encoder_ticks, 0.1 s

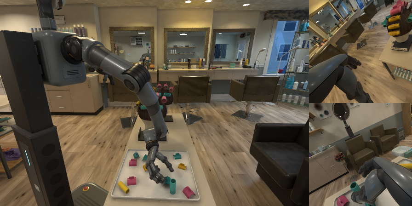R joints 3 72 -64 73 -134 88 52, 90 -632 82, -12 -86 -50, -99 13 1, 54, tips 16 11 123, 27 82 125, 6 82 125, -13 41 66. L joints 24 47 -42 131 20 -89 62, 506 128 333, 0 0 -100, -100 0 0, 96, tips 17 13 122, 29 -106 123, 6 -107 125, -18 -107 121. Torso joints 776. Base. Camera -381 -857 568, 82 49 -30, 51 -86 -1
2087,2864,1317,2874,521,3055,2644,54,16,11,123,27,82,125,6,82,125,-13,41,66,2319,2587,1571,3542,2275,1035,2756,96,17,13,122,29,-106,123,6,-107,125,-18,-107,121,776,0,0,2048

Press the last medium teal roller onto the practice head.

2086,2865,1318,2875,522,3051,2644,54,16,11,123,26,82,125,6,82,125,-13,41,66,2319,2587,1571,3541,2276,1036,2756,96,17,13,122,29,-106,124,6,-107,125,-18,-107,121,776,0,0,2048
